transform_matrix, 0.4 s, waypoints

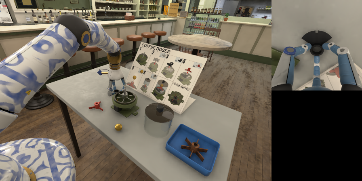R 575 326 838, 2 0 -100, 95 31 1, 38, tips 0 -26 147, 23 14 147, -24 14 147. Base. Camera 220 -279 1280, 55 65 -53, 78 -62 4
matrix: -0.306 0.952 0.015 0.575 0.952 0.306 -0.004 0.326 -0.008 0.013 -1.000 0.838; gripper: 0.038; thumb: 0.000 -0.026 0.147; index: 0.023 0.014 0.147; middle: -0.024 0.014 0.147
base: 0.000 0.000 0.000

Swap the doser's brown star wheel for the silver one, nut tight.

matrix: -0.306 0.952 0.015 0.576 0.952 0.306 -0.004 0.326 -0.008 0.013 -1.000 0.838; gripper: 0.021; thumb: 0.000 -0.016 0.143; index: 0.012 0.007 0.143; middle: -0.014 0.009 0.143
